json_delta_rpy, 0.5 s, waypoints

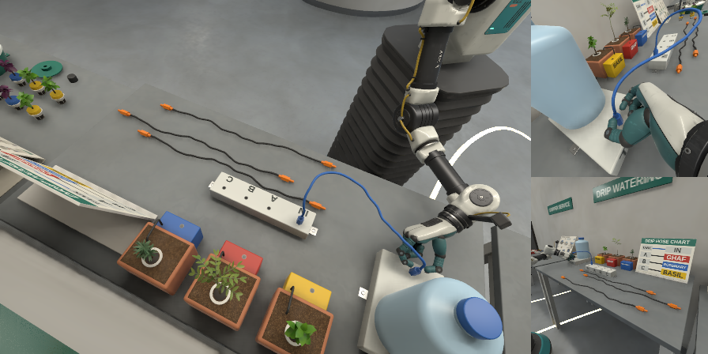R 558 -392 61, 69 -36 -63, -46 -89 1, 13, tips 26 26 108, 18 63 107, 6 44 64, -10 42 57, -22 41 52. Base. Camera 597 -841 681, -51 22 -83, 27 96 9

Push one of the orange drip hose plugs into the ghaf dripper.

{"arm": {"position": {"x": -43.9, "y": 13.2, "z": 27.8}, "rotation": {"roll": -1.0, "pitch": 3.0, "yaw": 1.5}, "grip": 0.16, "thumb": {"thumb_x": -9.1, "thumb_y": -0.3, "thumb_z": -1.8}, "index": {"index_x": -0.3, "index_y": 5.4, "index_z": 0.9}, "middle": {"middle_x": 0.0, "middle_y": -0.8, "middle_z": 10.4}, "ring": {"ring_x": 0.0, "ring_y": -1.2, "ring_z": 7.1}, "little": {"little_x": 0.5, "little_y": -2.0, "little_z": 4.8}}, "base": {"forward": 0.0, "left": 0.1, "turn_left": 0.0}}
